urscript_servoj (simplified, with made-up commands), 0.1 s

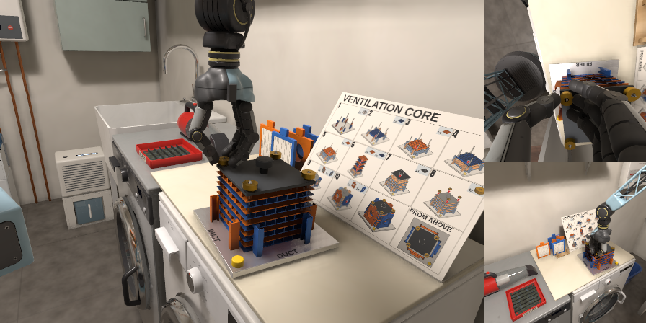R joints 37 18 31 126 -14 39 35, 545 -83 177, 0 0 -100, 85 -52 0, 20, tips 0 -20 175, 30 15 176, 0 23 179, -30 14 176. Torso joints 530. Base. Camera 92 -519 402, 71 60 -36, 65 -76 3
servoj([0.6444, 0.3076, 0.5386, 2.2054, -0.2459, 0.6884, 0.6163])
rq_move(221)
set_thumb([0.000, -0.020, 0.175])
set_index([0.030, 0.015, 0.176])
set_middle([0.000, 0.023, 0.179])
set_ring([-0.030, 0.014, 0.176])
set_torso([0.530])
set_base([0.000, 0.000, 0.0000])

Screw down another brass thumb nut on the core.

servoj([0.5829, 0.2966, 0.4665, 2.2078, -0.2133, 0.6738, 0.9853])
rq_move(246)
set_thumb([0.000, -0.012, 0.172])
set_index([0.030, 0.014, 0.176])
set_middle([0.000, 0.012, 0.175])
set_torso([0.531])
set_base([0.000, 0.000, 0.0002])
